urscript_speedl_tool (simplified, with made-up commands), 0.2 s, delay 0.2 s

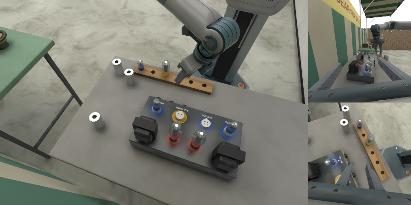R 102 528 442, -22 94 28, 79 1 61, 43. L 510 447 178, -99 7 13, 12 -11 99, 128. Base. Camera 701, -2 85 53, 100 2 0

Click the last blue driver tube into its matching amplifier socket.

right: speedl(in_tool([0.126, -0.087, 0.081, -0.54, -0.01, 1.48]), a=5)
right: rq_move(170)
left: speedl(in_tool([0.000, 0.000, 0.000, 0.00, 0.00, 0.00]), a=5)
left: rq_move(0)
set_base([0.000, 0.000, 0.00])
